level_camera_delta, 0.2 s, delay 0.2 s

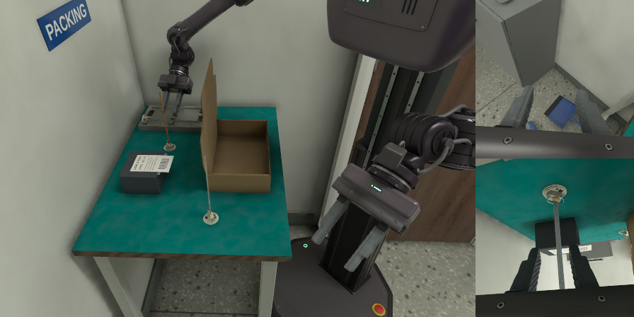R -243 559 949, -20 62 -76, 97 0 -25, 34. L 143 406 277, -60 64 -48, -63 0 78, 50. Base. Camera 685, -1 64 77, 100 1 0

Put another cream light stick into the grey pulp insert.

R499512488499501500500 L500500500 B500500500
